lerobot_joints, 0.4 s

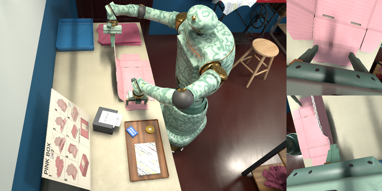R joints 92 45 -57 90 136 -117 2, 573 -210 183, 6 42 -91, 99 -15 0, 0. L joints -56 146 51 108 121 -59 -19, 489 143 16, -2 -18 -98, -99 12 0, 100. Torso joints 213. Base. Camera 745 896 1123, -22 -57 -79, -97 24 10
{"right_j1.pos": 91.7, "right_j2.pos": 45.3, "right_j3.pos": -56.5, "right_j4.pos": 90.2, "right_j5.pos": 136.0, "right_j6.pos": -116.5, "right_j7.pos": 1.9, "right_grip.pos": 0, "left_j1.pos": -56.5, "left_j2.pos": 145.8, "left_j3.pos": 50.9, "left_j4.pos": 108.3, "left_j5.pos": 121.0, "left_j6.pos": -58.8, "left_j7.pos": -19.2, "left_grip.pos": 91, "t1.pos": 213.4, "forward.pos": 0.0, "left.pos": 0.0, "turn_left.pos": 0.0}

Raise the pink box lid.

{"right_j1.pos": 93.0, "right_j2.pos": 48.6, "right_j3.pos": -59.6, "right_j4.pos": 100.9, "right_j5.pos": 138.8, "right_j6.pos": -118.9, "right_j7.pos": 6.0, "right_grip.pos": 0, "left_j1.pos": -57.5, "left_j2.pos": 146.0, "left_j3.pos": 50.3, "left_j4.pos": 108.0, "left_j5.pos": 119.2, "left_j6.pos": -57.1, "left_j7.pos": -17.7, "left_grip.pos": 91, "t1.pos": 212.5, "forward.pos": 0.0, "left.pos": 0.2, "turn_left.pos": 0.0}
